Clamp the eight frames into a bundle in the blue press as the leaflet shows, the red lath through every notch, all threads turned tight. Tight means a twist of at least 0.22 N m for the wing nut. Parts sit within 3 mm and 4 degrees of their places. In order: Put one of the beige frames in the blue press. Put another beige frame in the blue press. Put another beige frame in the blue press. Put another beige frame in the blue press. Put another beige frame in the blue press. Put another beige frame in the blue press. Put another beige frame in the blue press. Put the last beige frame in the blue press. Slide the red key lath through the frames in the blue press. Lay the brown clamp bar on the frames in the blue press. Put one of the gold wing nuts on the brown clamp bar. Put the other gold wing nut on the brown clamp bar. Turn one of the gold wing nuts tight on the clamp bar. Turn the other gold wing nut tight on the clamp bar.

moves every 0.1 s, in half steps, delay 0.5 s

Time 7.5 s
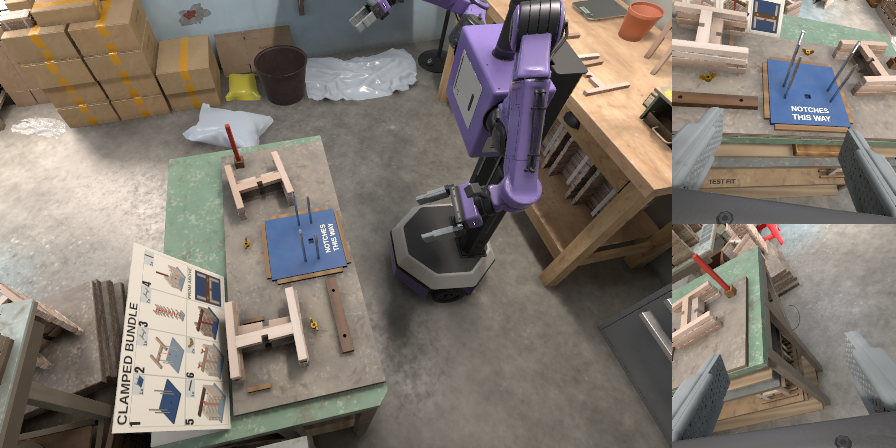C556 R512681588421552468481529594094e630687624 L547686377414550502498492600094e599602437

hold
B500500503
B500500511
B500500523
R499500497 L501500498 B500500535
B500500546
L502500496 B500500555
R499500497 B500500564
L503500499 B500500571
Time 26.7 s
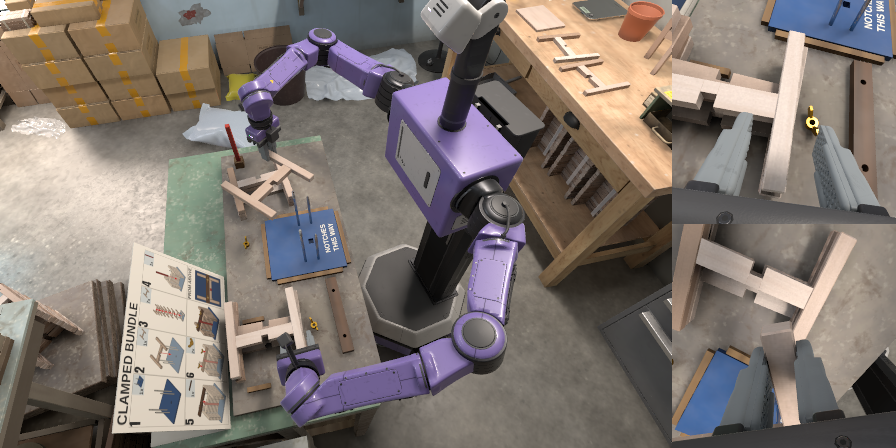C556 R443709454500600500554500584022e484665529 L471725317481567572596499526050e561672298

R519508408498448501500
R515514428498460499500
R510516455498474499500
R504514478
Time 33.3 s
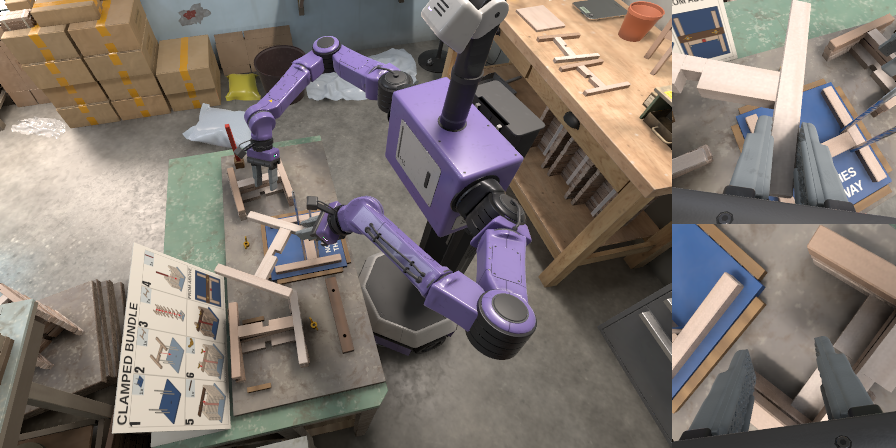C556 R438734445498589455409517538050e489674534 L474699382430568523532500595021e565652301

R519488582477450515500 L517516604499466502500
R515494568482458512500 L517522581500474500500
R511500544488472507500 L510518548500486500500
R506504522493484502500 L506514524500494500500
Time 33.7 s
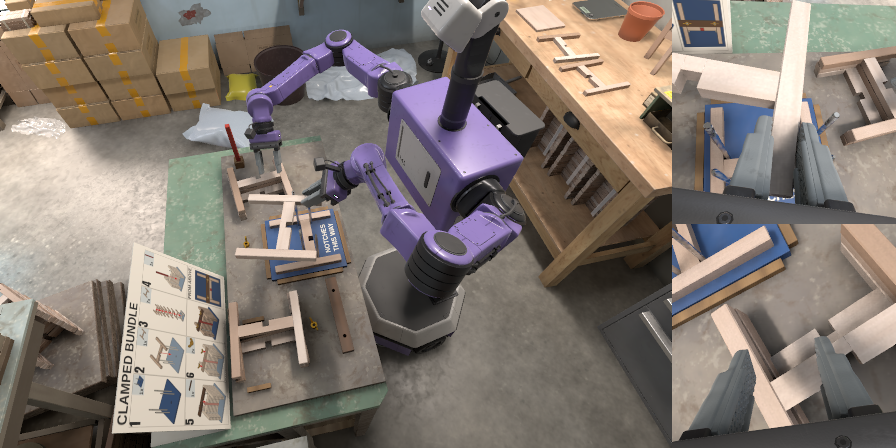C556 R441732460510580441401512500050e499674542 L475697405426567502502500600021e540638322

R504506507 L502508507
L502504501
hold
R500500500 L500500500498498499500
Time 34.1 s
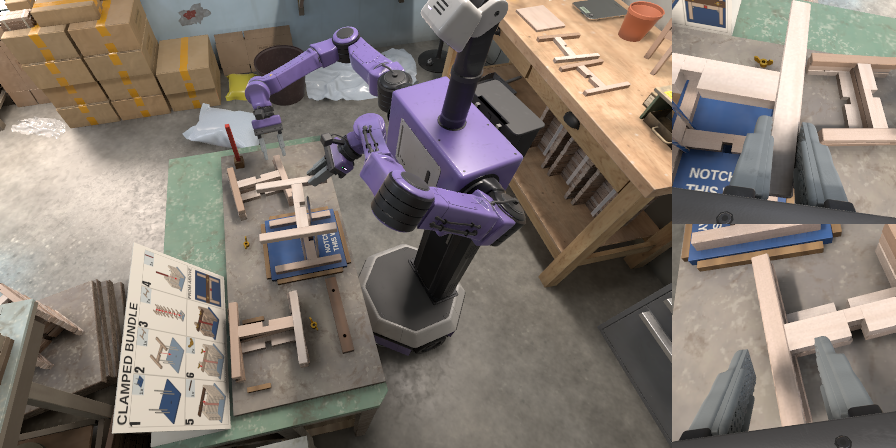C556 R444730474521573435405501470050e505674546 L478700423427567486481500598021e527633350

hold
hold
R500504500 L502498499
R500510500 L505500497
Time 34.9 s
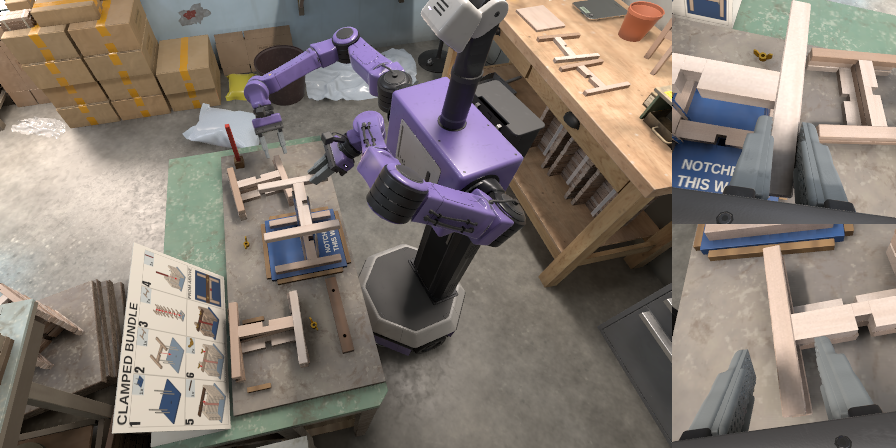C556 R444731476524572435406500466050e505674546 L478702425428567485479500598021e525633356

R502536501 L501532498
R500528500500500500500 L498538499
R500518500 L498546499
R500512500 L500552500
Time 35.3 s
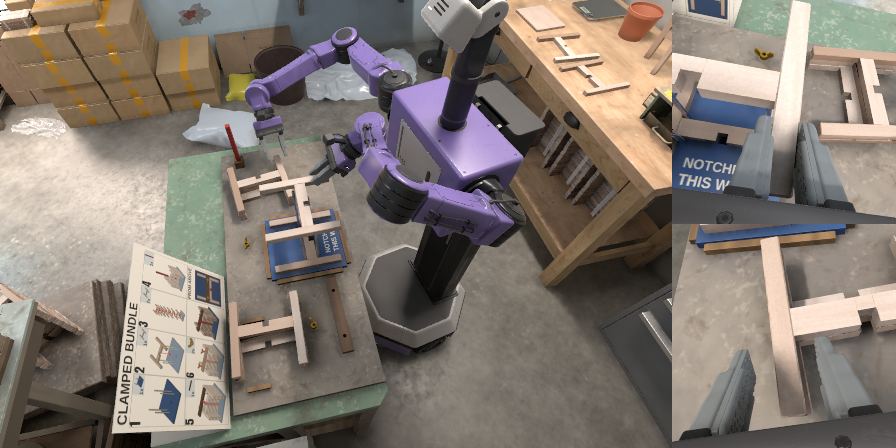C556 R444735476524572435406500466050e505674545 L479703424428567484479500598021e525633356

L501560498
R502502501500500500460 L502564499
R502498501500500500460 L502568499
R500498500500500500467 L502568501e485530523
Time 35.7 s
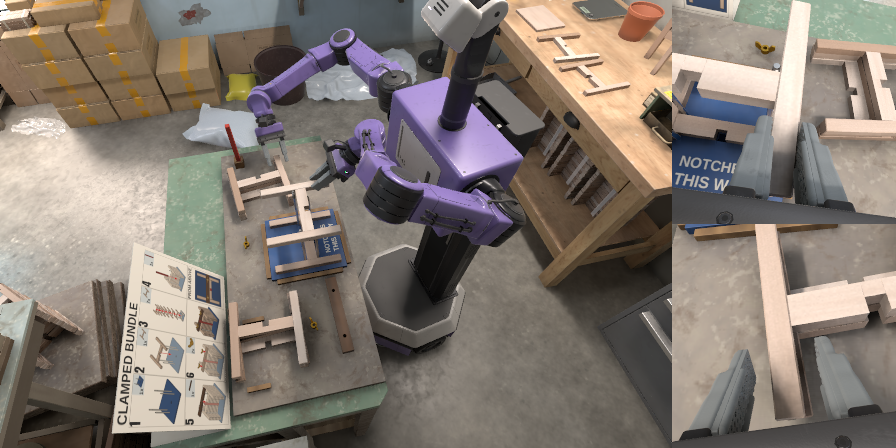C556 R444741476524572435406500466050e504675545 L479709424427567484479500598021e523636357

L502570501e486532523
L502568501e486532523
L502566499e485536523
L502562499e488534522
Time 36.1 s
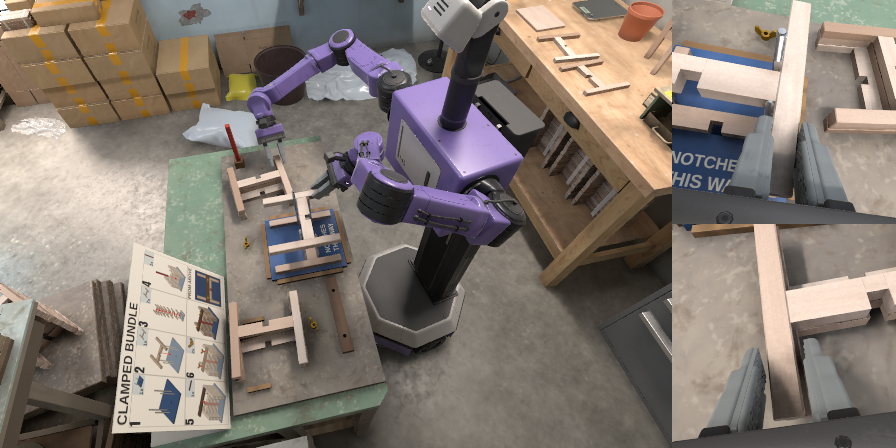C556 R444742476524572435406500466022e503675544 L478720424427567484479500598021e520641359

R502494499 L502554499e490532516
R502484501 L502540501e492524512
R502468501 L502526501e494520507
R500456500 L502514499e496516501
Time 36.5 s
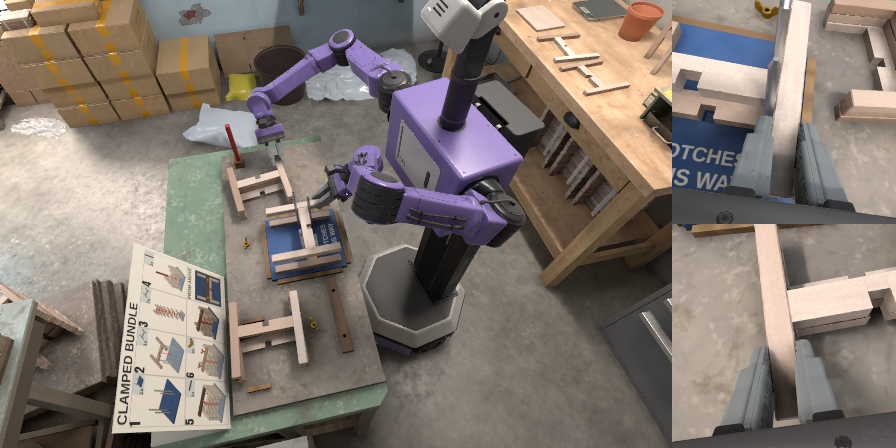C556 R444742476524572435406500465022e503675544 L478732424427567484479501598021e518647364

R501448498
R500448500 L502500499500500500521
R501458498
R502470501
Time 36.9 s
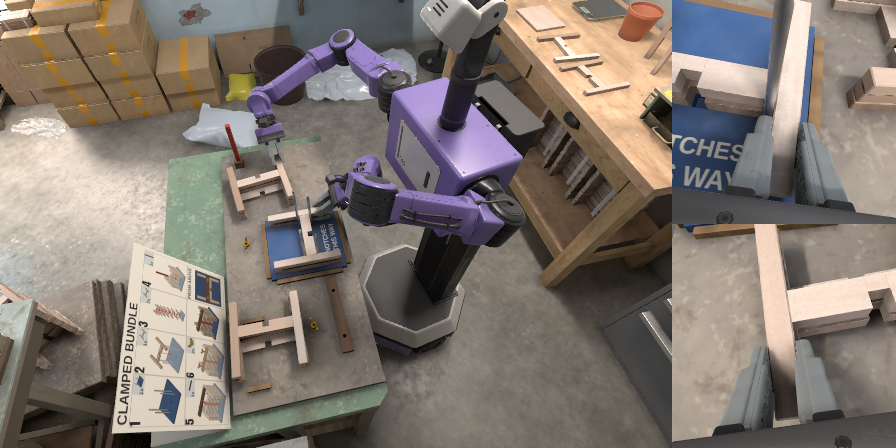C556 R444741476524573435406500465022e504675545 L478742424427567484479501598021e515653367

hold
hold
hold
L500500500
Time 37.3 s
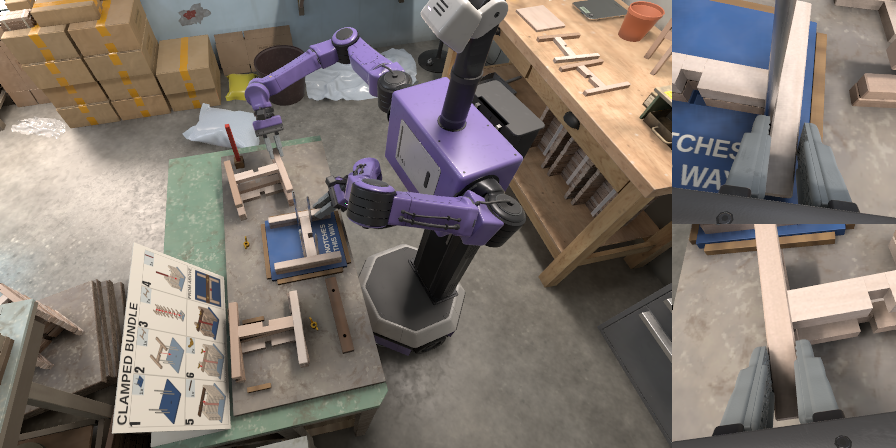C556 R444732476524573435406500466022e505674546 L479743424427567484479501598040e515655366

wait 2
R501490488498504501500 L504494501
R505480474498512501500 L510488501
R511464451499524502500 L523476492502496499500
R517450430500534500500 L535468478507488496500
R521436408500544500500 L548460453513476491500
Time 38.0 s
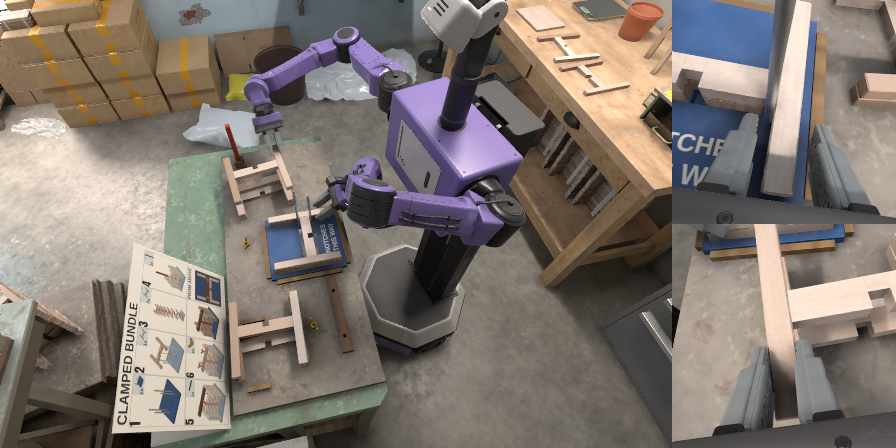C556 R444730476524573435406500465022e506674546 L479743424427567484479501598042e515655367

R522426394498552501500 L556458430518464488508
R523422386498556501500 L556460401523454483500
R522424382498558501500 L553466382528446481500
R522428380498558499500 L540472366530442479500
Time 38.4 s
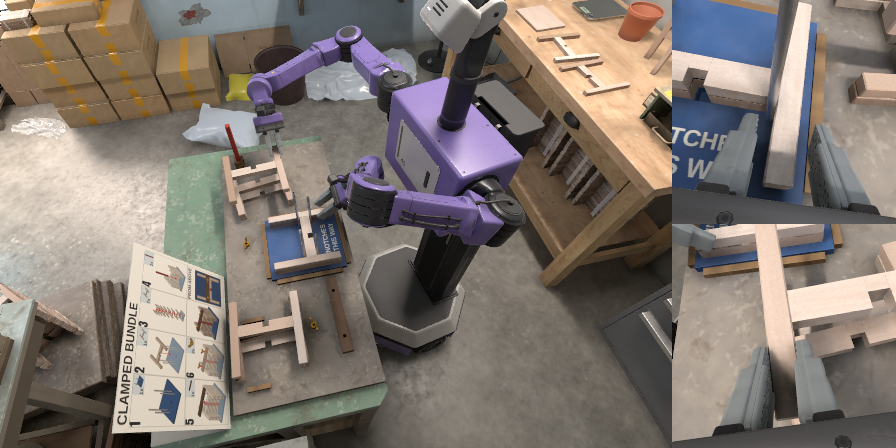C556 R445726471517573433403500475022e508673547 L481740424428567484478500598042e515654366

R525434378498560499500 L528480358530442479500
R528438379498560501500 L509486358528444481500
R534446381498560501500e392490433 L495492358526446482500
R541454380498560501500e373484402 L482498360524450482500
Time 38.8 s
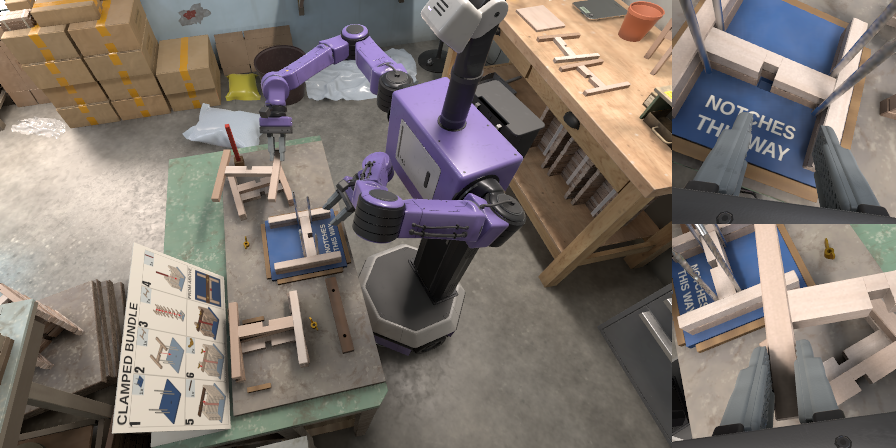C556 R449713453495573432400499507022e512673549 L491733411438575477457491590050e518649354

R546464382496562501500e364478368 L469504361523452483500
R554472384496562501500 L460508365523456483500
R564482387498560501500 L453508367521458485500
R575492392498558501500 L448508372521460485500
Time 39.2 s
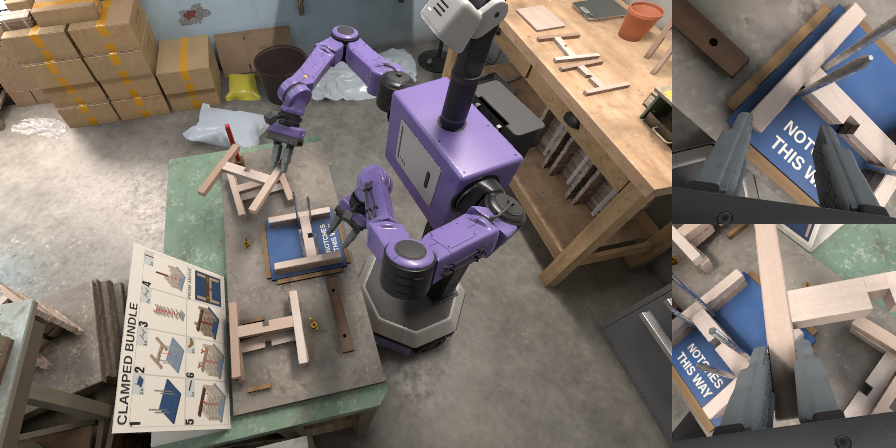C556 R454702431470573439410499543022e503671544 L495729387456586474428483567050e529652326

R581502398499556502500 L445508373520460487500
R586514405499552502500 L445508373520460487500
R587520414499546502500 L449506374520458487500
R577526430499536502500 L453502375521456485500
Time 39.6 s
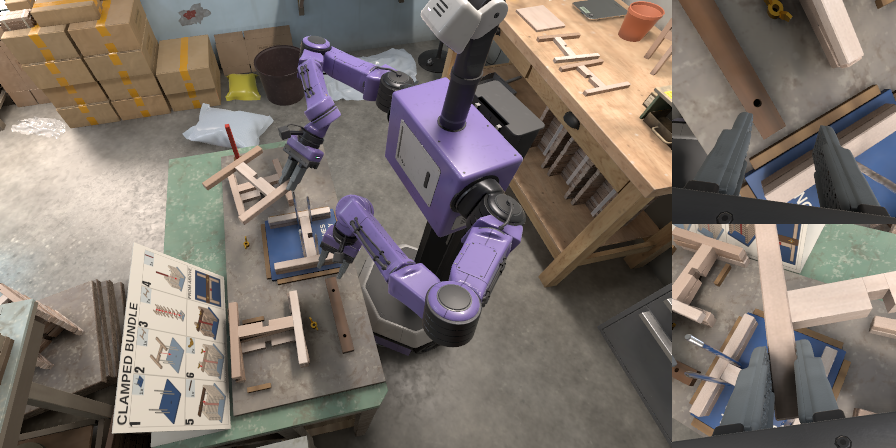C556 R462696410449573453432500574022e480667523 L490730362473593478410484541050e547658307

R562524448499526502500 L460500381523456485500
R537522471500516500500 L469500399520460487500
R520516487500508500500 L478502421517466490500
L488504451510478492500
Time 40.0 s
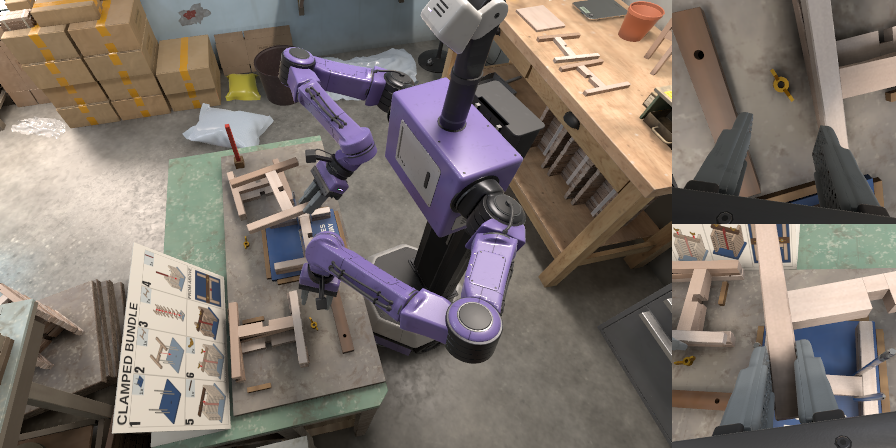C556 R477697392436572474462500593022e469653484 L480732339486598485402489516050e556662301

L495506474505488495500
R499500502502500501500 L499506489
hold
hold
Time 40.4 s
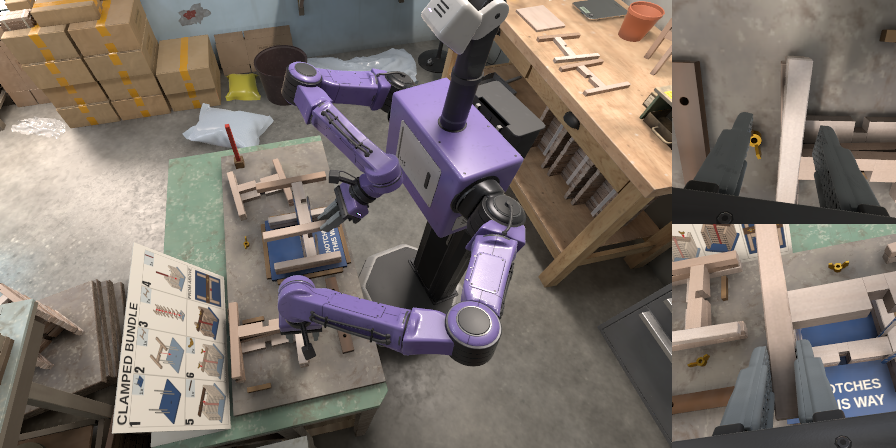C556 R487701383432572484478501598022e474649459 L474732318498600497401497488050e556664301

R500498500
hold
hold
R502500501 L500504500
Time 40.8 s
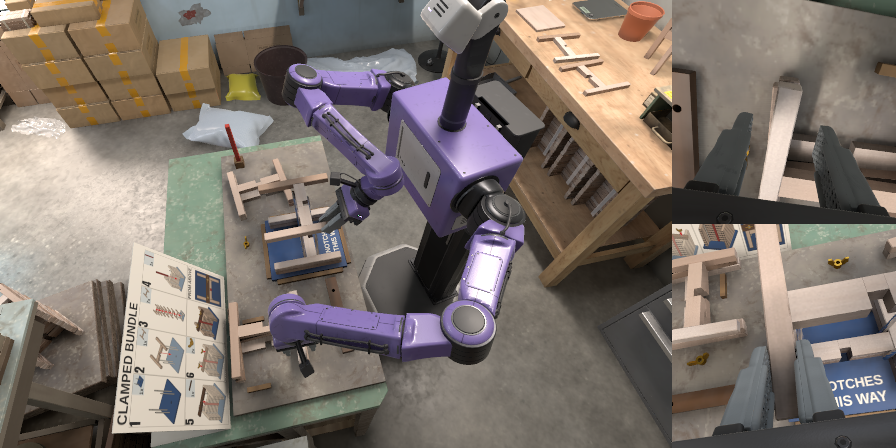C556 R487702383432572485479500598022e474649458 L473733313501600501402501481050e555665302

R502502501 L500510500
R504508501501502502500 L500520500499500502500
R501514502 L500530500
R501522502 L500538500
R500530500 L501540498
R500538500 L500534500
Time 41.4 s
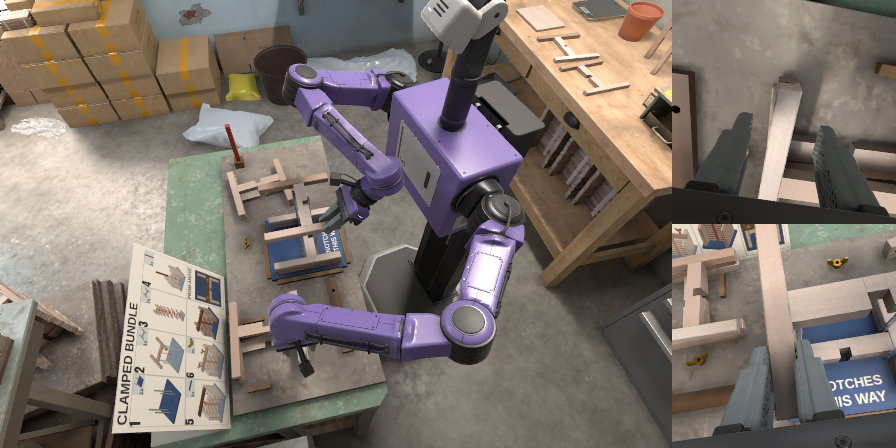C556 R487702383432572485479500598022e474649457 L473734313501600500402501481050e555666302

R498544501 L500528500
R499548502 L500518500
R499556502 L500512500
R500562500
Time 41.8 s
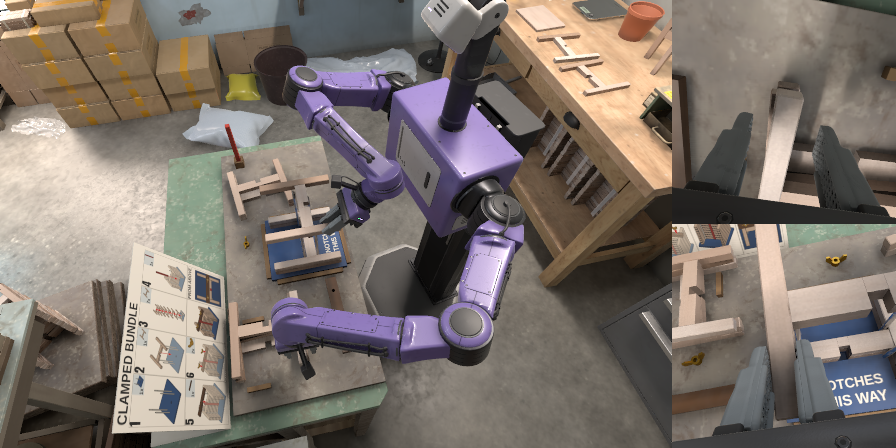C556 R488705384432572486480500598022e475650456 L473739313500600500402500481050e554668301

R500566500 L500500500500500500460
R500568500 L500498500500500500460
R502568501 L500498500500500500460
R501566502
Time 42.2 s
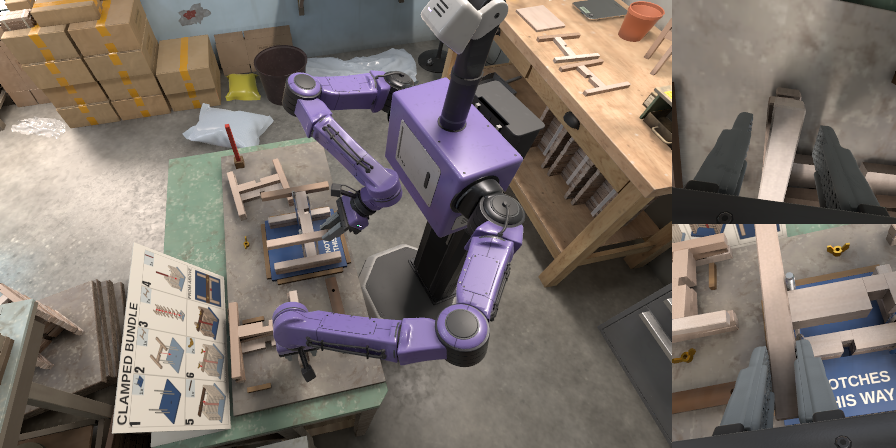C556 R487713384432572486480500598022e474654455 L473744313500600500402500481050e554670302

R502562501
R500552500
R500542500
R500526500 L500492500
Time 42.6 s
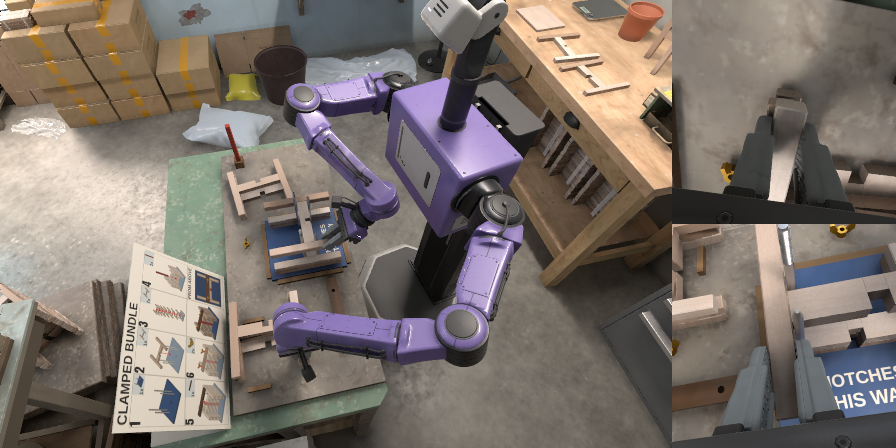C556 R487725383432572486480500598022e473661453 L473744313500600500402500481021e554670302

R501514502 L500484500
L499470502
R499500502500500500521 L501458502
L501448502499500502500
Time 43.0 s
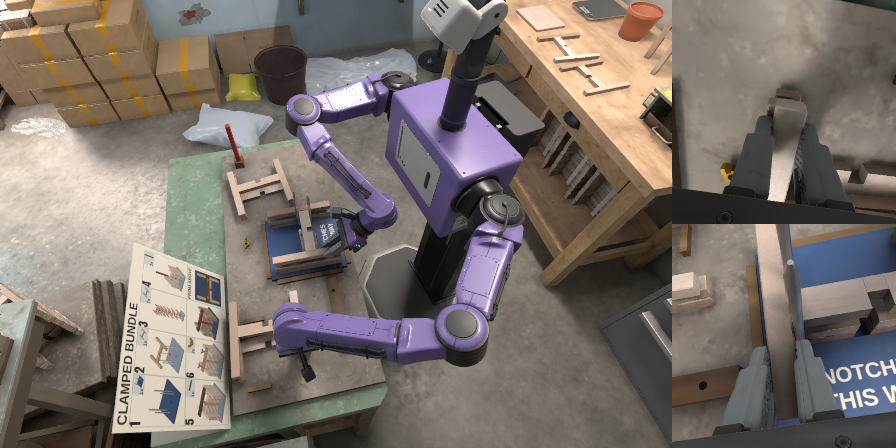C556 R487736383432572486480500598022e473667451 L473744313500600500402500481021e554670302

L500448500
L500458500
L500472500
L500484500
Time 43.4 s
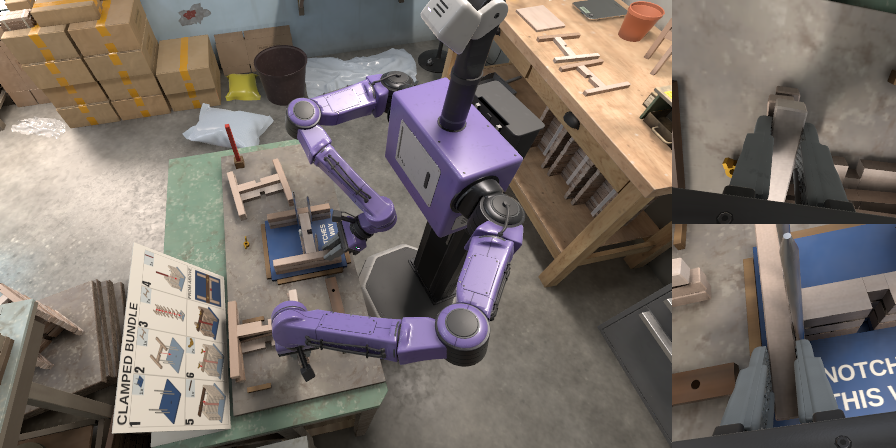C556 R487739383432572486479500598026e473670450 L473741313500600500402500481021e554669302

hold
hold
hold
R506494502
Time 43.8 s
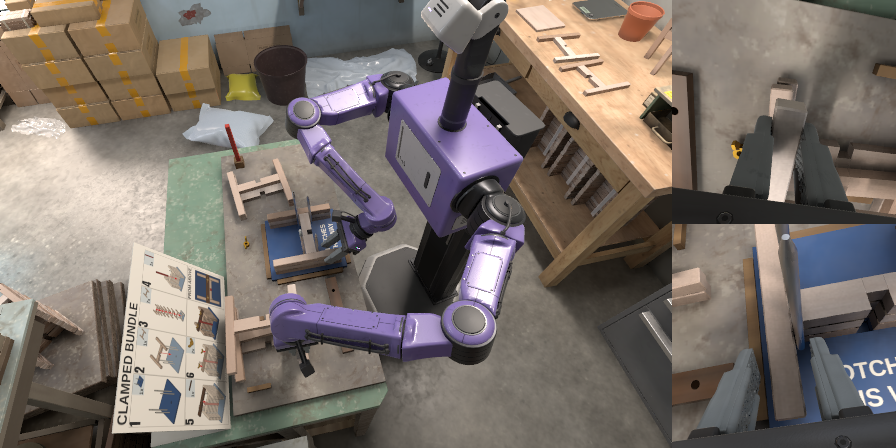C556 R487739384432572486479500598043e473670450 L473733313500600499402500481021e555665301

R510486503
R518468503500496500500
R522448502500490500500
R520422503500478500500
R511400505500464500508 L499498502
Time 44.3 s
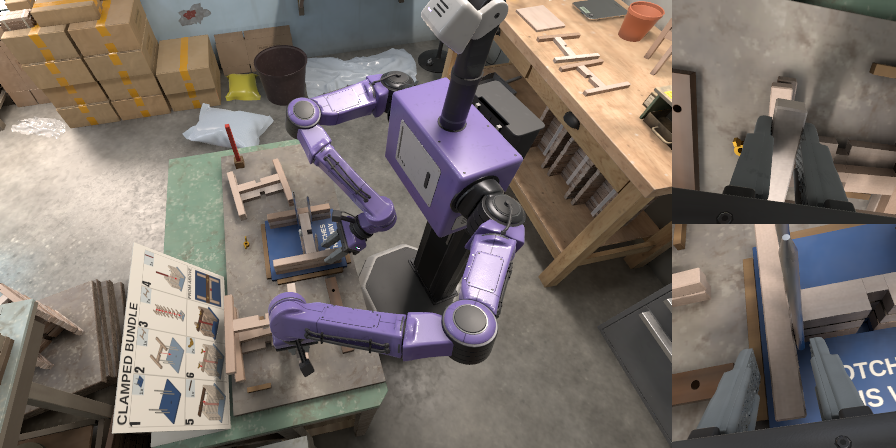C556 R487739383432572486479500598043e473670450 L473732313500600499402500481021e555665301

R492386512500450500500 L500490508501506502500
R472384519500440500500 L497482518499514502500
R449394534500436500500 L495464534500528500500
R431408548500432500500 L491448549500540500500
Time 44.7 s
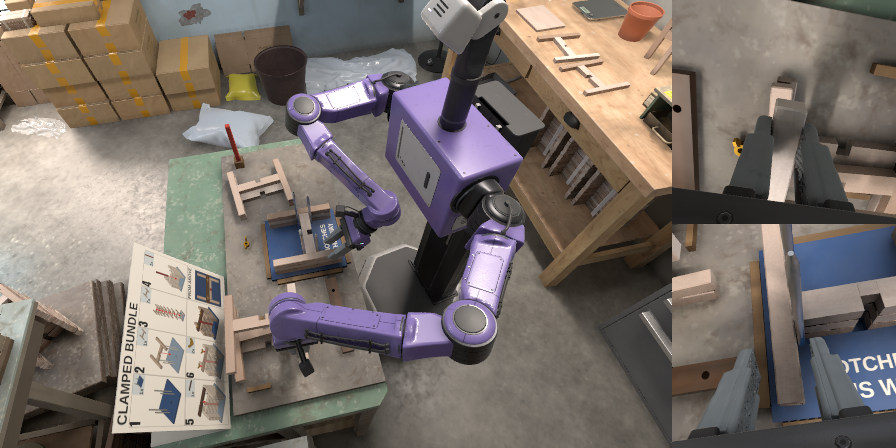C556 R490732384432572483476500597043e473667451 L473732313500600499402500481021e555665301

R417430562498432499500 L484432566502552501500
R408450572498434499500 L478424581500560500500
R405470582498438499500 L474422590500564500500
R407484591500440500500 L470422597500566500500
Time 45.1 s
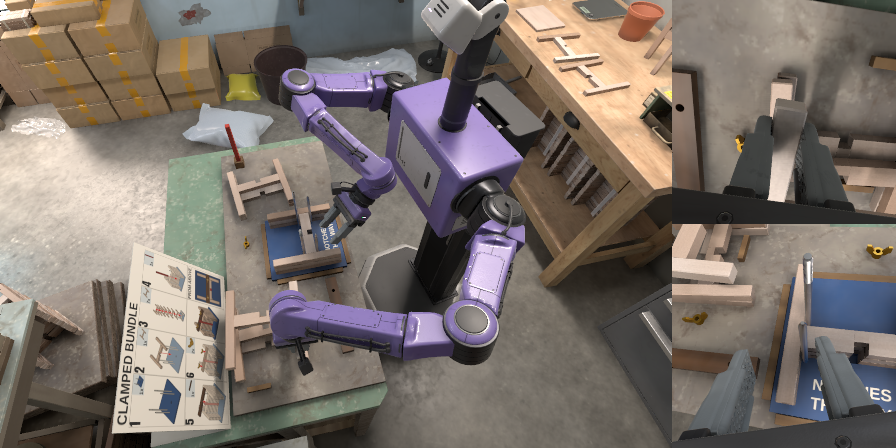C556 R488713386441572464447500585051e469658466 L473730314499600500401499486021e555664301

R411500598500444500500 L467430599502566501500
R417510602498446499500 L466436603502566501500
R423524608498450499500 L468446603502566501500
R430532612498452499500 L469456606502566501500
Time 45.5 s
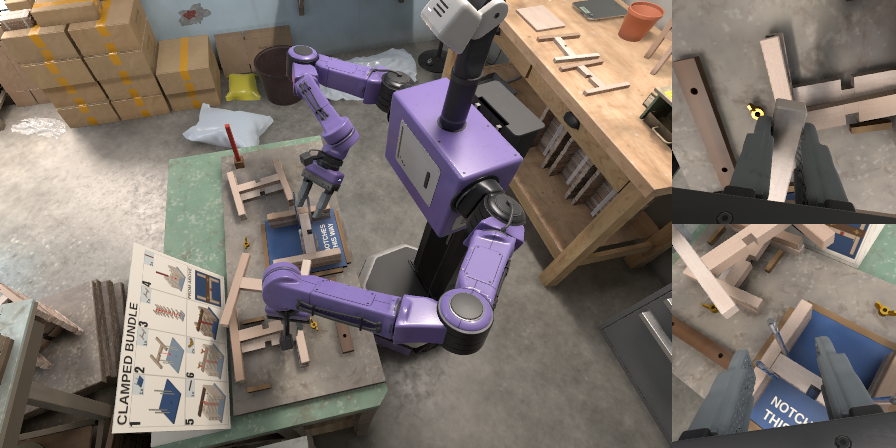C556 R474701397461572443417500556051e471664504 L469718326500600500402500519021e552659304

R442542617500454500500 L472468604502566501500
R452550617500456500500 L475478601502564501500
R460556618499460502500 L480490596502564501500
R468564620499462502500 L486502589502560501500
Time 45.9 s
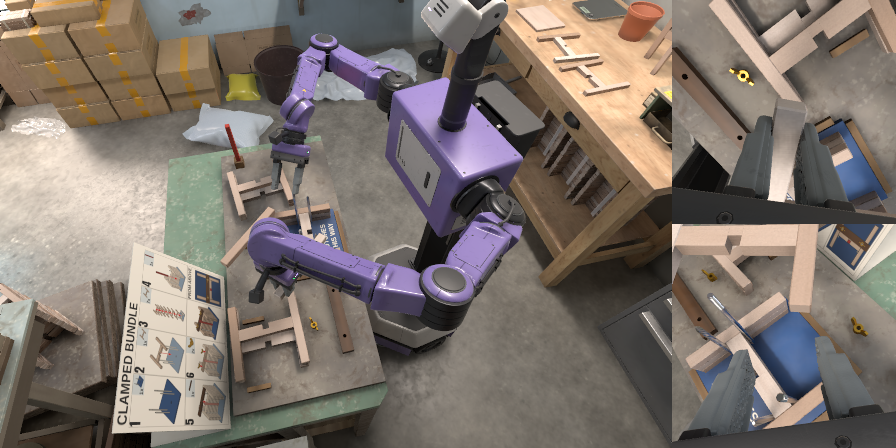C556 R458701414483572433403500525051e485670530 L463706344500600500418500557021e543651312

R478568620499466502500 L490512574502550501500
R486572622500468500500 L495518557502538501500
R493574618502470501500 L497518534502524501500
R499574612502472501500 L500514516
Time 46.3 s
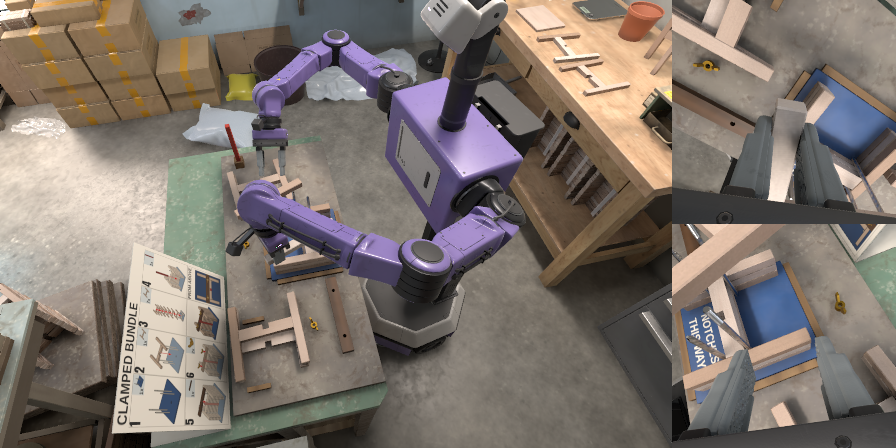C556 R447708435502572430400501498051e496672540 L458701363501600500448500585021e534647323

R504570594502478501500 L501508504500504500500
R506560576502484501500
R506544547502490501500
R503530526 L500498500502500499500
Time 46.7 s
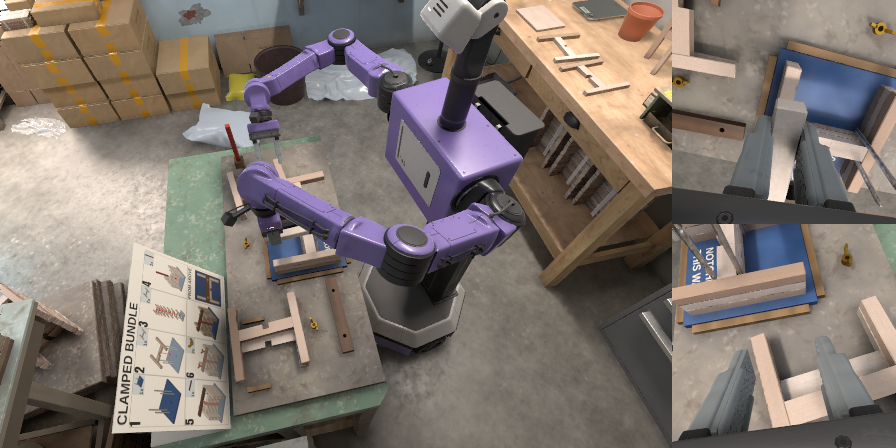C556 R442721457516571431402500478051e501674543 L456703376500600500476500597021e528647331

R502514509
hold
hold
L502498501
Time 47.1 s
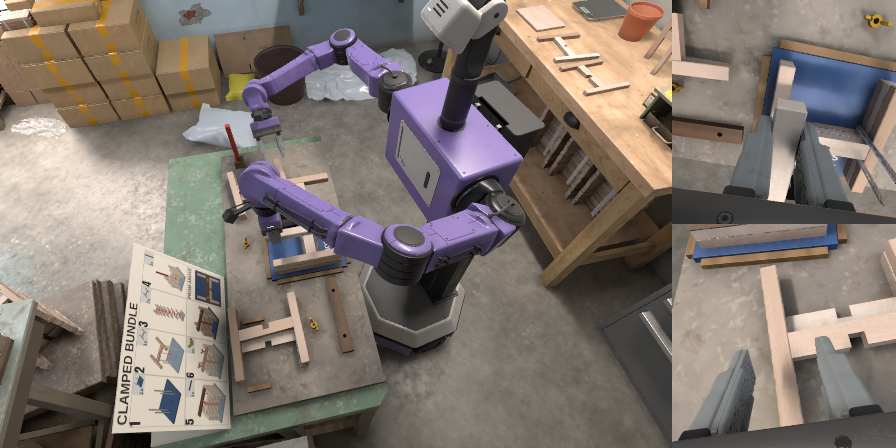C556 R443732474524571434406500466051e503675544 L456704377500600500479500598021e527648332

hold
R500500500
hold
R500502500
R500506500 L502502499
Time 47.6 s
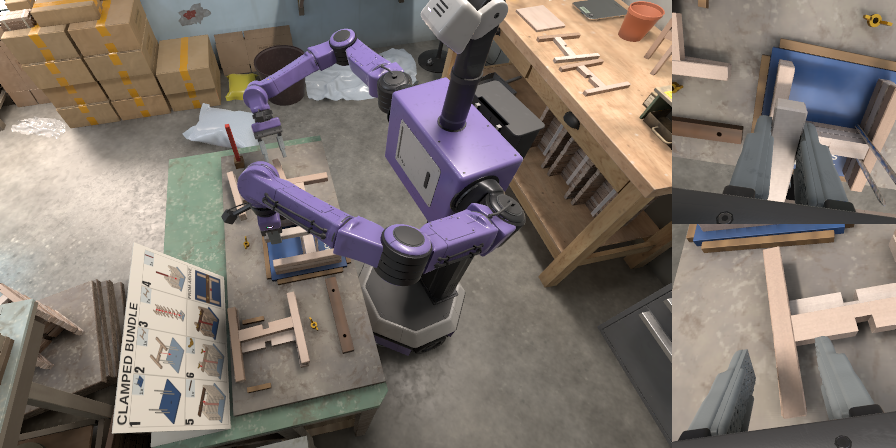C556 R443735476525572435407500464051e503675545 L456704377501600500479500598021e527648332

R500516500500498500500 L502506499
R500526500 L504512499
R500534500 L502518499
R500540500 L502526501
R502538501 L500534500
R502534501 L500542500
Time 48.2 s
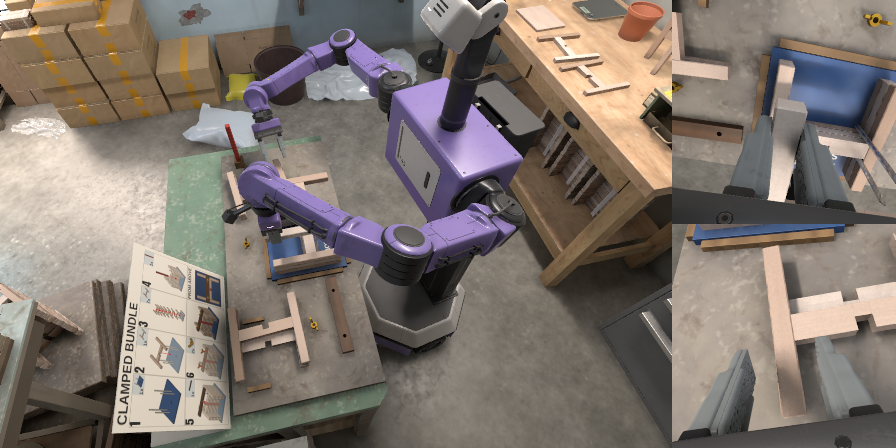C556 R443736476525572435407500464051e503675544 L456705377501600500479500598021e527648332

R500524500 L498550499
R500514500 L500556500501502502500
R500506500 L500564500
R500502500 L502568499
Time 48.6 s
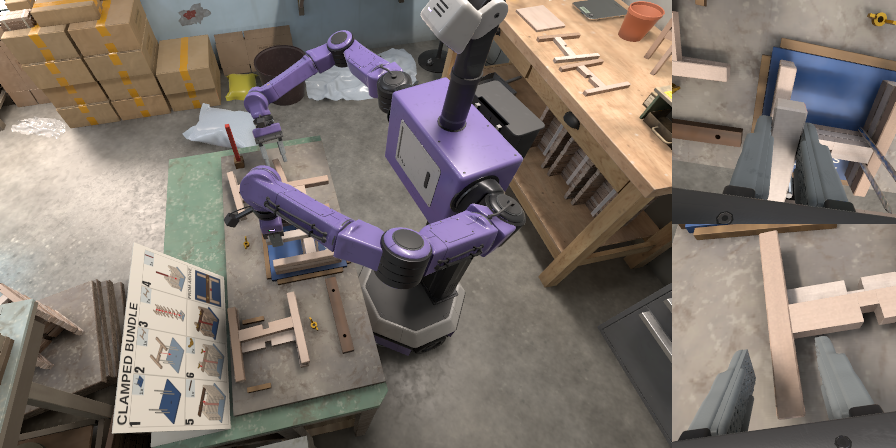C556 R443742476526572435407500463051e502676543 L457708377500600500479500598021e527649331

R500500500498500499460 L502570499501500498500
R500500500498500499460 L502570501
R502500501500500500460 L499564502
L500552500
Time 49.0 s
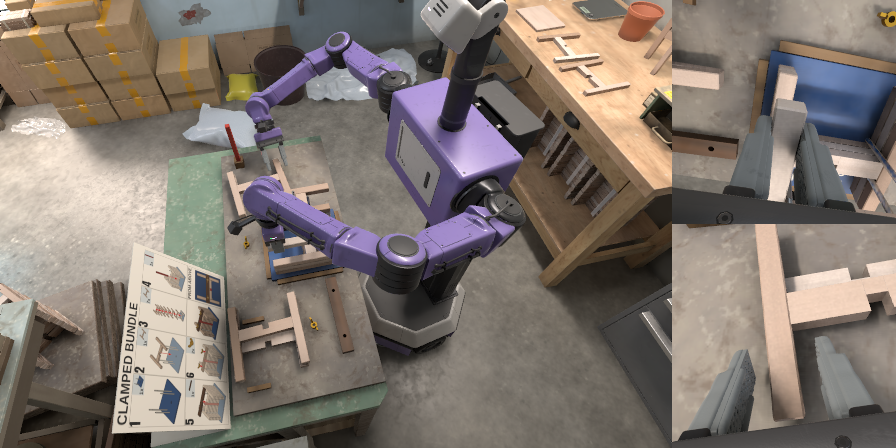C556 R443746476526572435407500463051e500676543 L456718377500600500479500598021e526654330

L502536501
L502520501
R500496500
R500490500 L500502500
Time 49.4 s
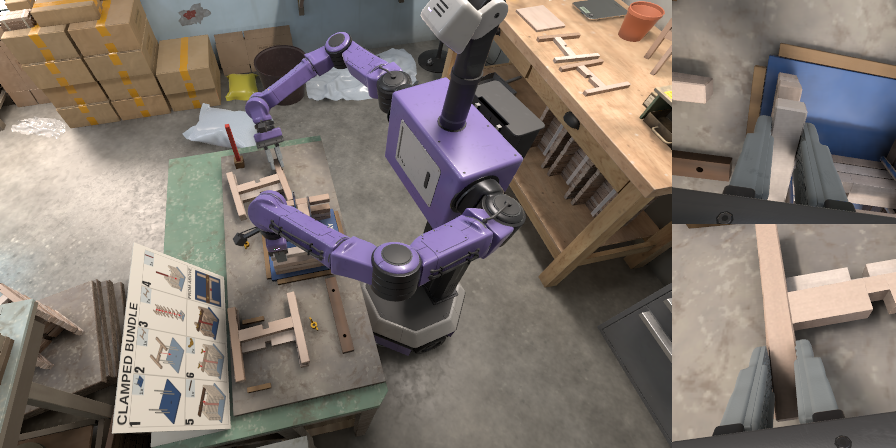C556 R443746476526571434407500463022e500677543 L456730377500600500480500598021e524660329

R500478500 L502500501500500500521
R501464498
R501452498
R501446498
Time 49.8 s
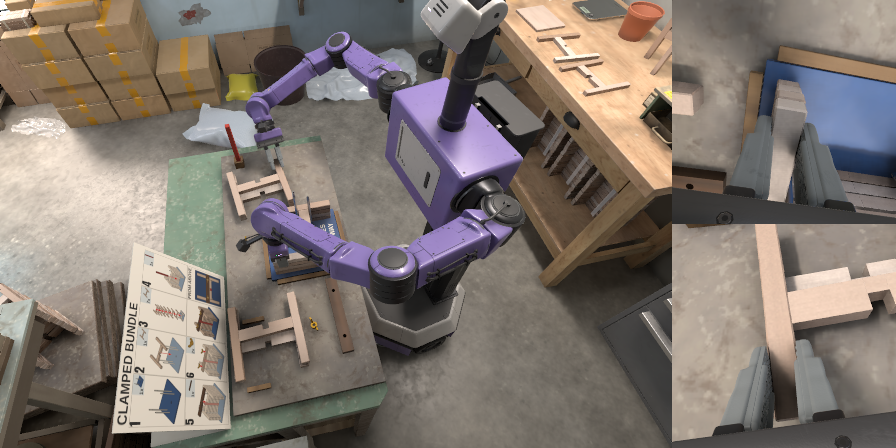C556 R443746476525571435407500464022e500676543 L456737377500600500480500598021e524664330

R500452500 L500500500
R500464500
R500478500498500499500
hold
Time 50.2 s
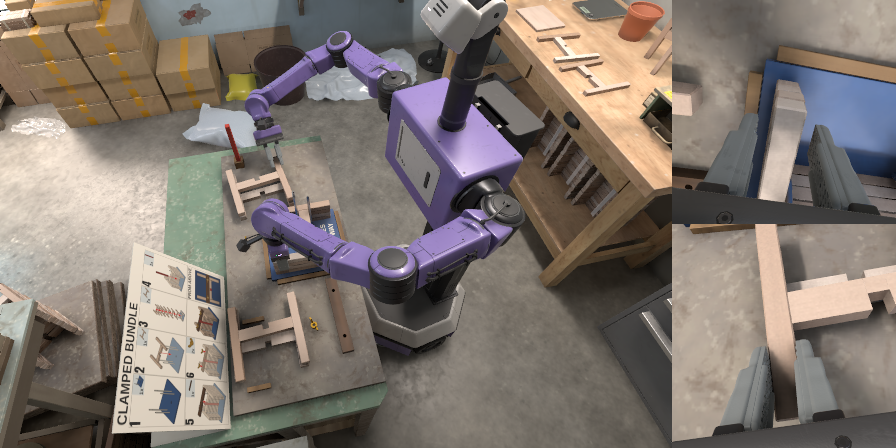C556 R443742476526572435407500464022e501676543 L456737377500600500480500598042e524664329

hold
hold
R500488492498504501500 L501492498
R501476480498508501500 L501484498500498500500
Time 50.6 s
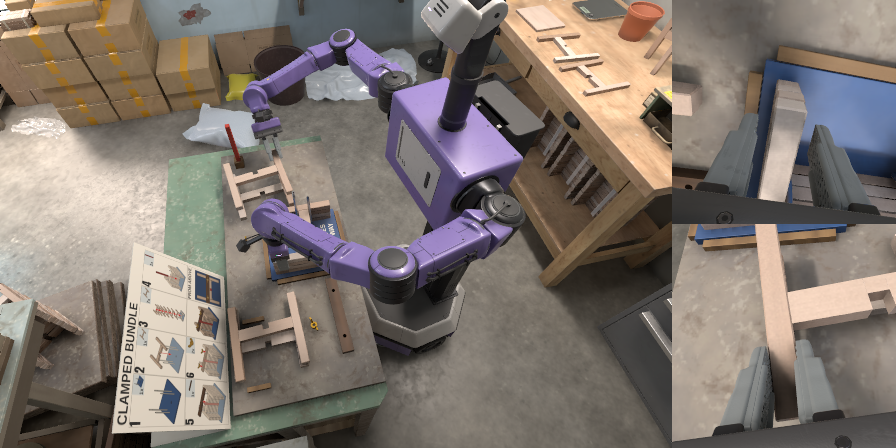C556 R443735476526572435407500464022e503675544 L456737377500600500480500598042e524664330

R503456457499516502500 L500472494500492500500
R507440436500526500500 L497464489500484500507
R510426409500538500500 L495458474500470500500
R513418392498546499500 L494460459500456500500
R517418382498552501500 L497468441500444500500
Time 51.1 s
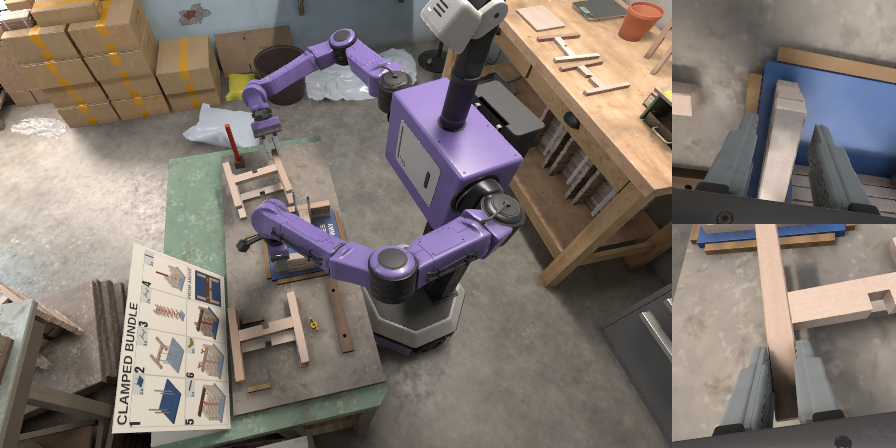C556 R443734476526571435407500464022e503675544 L456737377500600500480500598042e524664330

R523422378498556501500 L504480431500436500500
R527430377498560501500 L514492419500432500500
R530434375498560501500 L522500411500432500500
R536440375498560501500 L530510403500432500500
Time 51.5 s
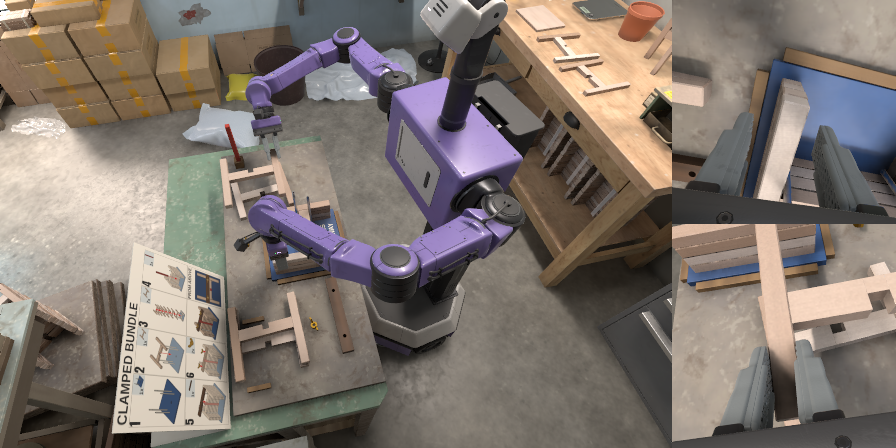C556 R444725466515572432402501478022e506674546 L456731375500600500471500596049e525661329

R540444374498562501500 L536516398498432499500
R546452376498564499500e391474415 L541522395499432498500
R551456379498564501500e377466382 L541522395501432498500
R558464383498564501500 L541522395501432498500
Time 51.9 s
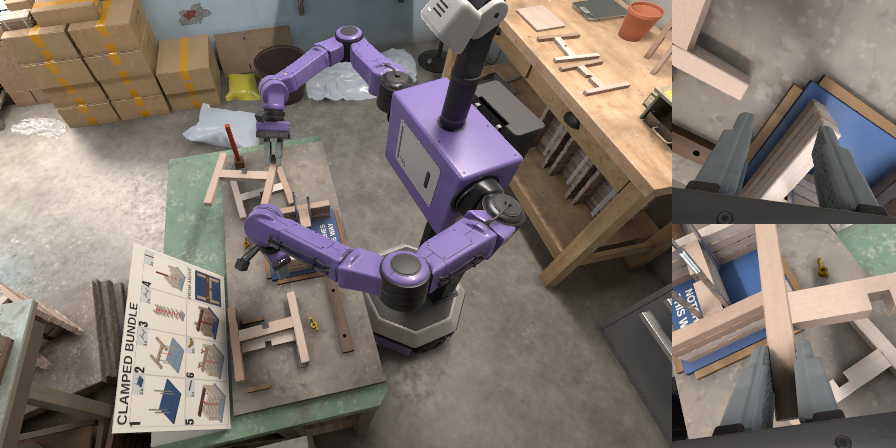C556 R447711444491572431401500513022e506673546 L456727364500600500438500578049e529660323

R564470385497564503500 L538522396500432500500
R575480390498564501500 L537522402498434499500
R584492396499562502500 L531522409500436500500
R592506407499558502500 L524520426500446500500
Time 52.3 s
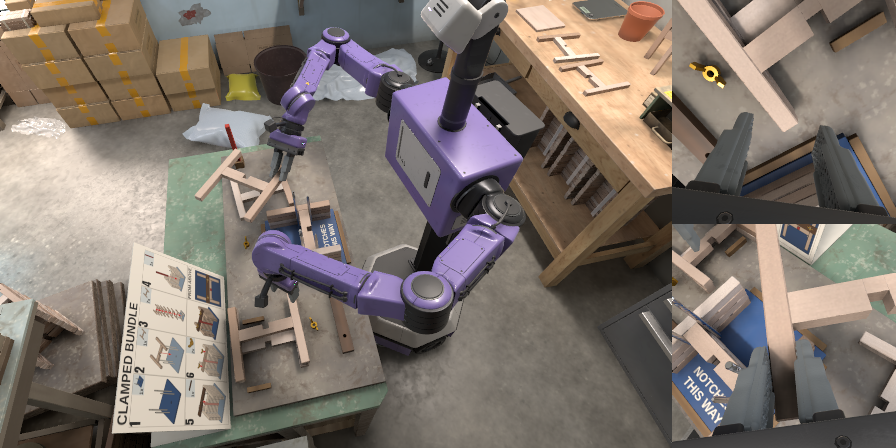C556 R454701422466572440413500549022e492669537 L462729346500600500411500546049e538661313

R595516418499554502500 L518520443500456500500
R586526436499542502500 L509516465498472499500
R568528454500530500500 L505512483
R542526474500516500500 L502506494500496500500
